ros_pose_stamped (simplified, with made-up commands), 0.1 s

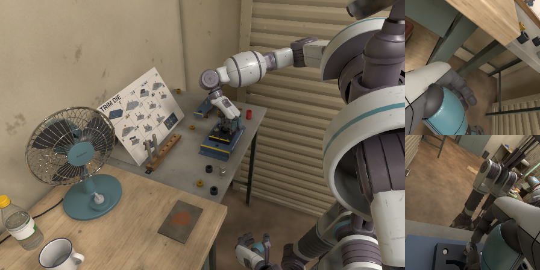R 422 -378 932, -2 2 -100, -85 53 2, 6, tips 24 38 133, 27 74 136, 9 55 83. L 221 25 778, -20 -90 -39, -87 -2 49, 40, tips 21 -27 153, 30 -88 155, 6 -88 154. Base. Camera 211 596 1695, 26 -74 -62, -95 -31 -4
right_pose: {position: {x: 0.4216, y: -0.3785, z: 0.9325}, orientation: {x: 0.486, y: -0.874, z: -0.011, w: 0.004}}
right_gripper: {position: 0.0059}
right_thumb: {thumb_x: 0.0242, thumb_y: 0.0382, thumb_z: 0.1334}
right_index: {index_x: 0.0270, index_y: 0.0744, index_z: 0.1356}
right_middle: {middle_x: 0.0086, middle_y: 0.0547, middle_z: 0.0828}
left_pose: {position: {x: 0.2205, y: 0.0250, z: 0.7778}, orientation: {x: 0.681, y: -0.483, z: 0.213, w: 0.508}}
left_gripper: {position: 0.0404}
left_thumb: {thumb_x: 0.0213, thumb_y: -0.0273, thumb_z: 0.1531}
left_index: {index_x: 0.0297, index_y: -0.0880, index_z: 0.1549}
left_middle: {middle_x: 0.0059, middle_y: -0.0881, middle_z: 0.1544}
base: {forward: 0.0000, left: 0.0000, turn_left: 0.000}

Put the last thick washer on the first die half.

right_pose: {position: {x: 0.4220, y: -0.3785, z: 0.9301}, orientation: {x: 0.486, y: -0.874, z: -0.011, w: 0.004}}
right_gripper: {position: 0.0000}
right_thumb: {thumb_x: 0.0241, thumb_y: 0.0412, thumb_z: 0.1323}
right_index: {index_x: 0.0276, index_y: 0.0715, index_z: 0.1344}
right_middle: {middle_x: 0.0086, middle_y: 0.0547, middle_z: 0.0829}
left_pose: {position: {x: 0.2206, y: 0.0250, z: 0.7778}, orientation: {x: 0.681, y: -0.483, z: 0.213, w: 0.508}}
left_thumb: {thumb_x: 0.0207, thumb_y: -0.0271, thumb_z: 0.1531}
base: {forward: 0.0002, left: 0.0000, turn_left: 0.000}
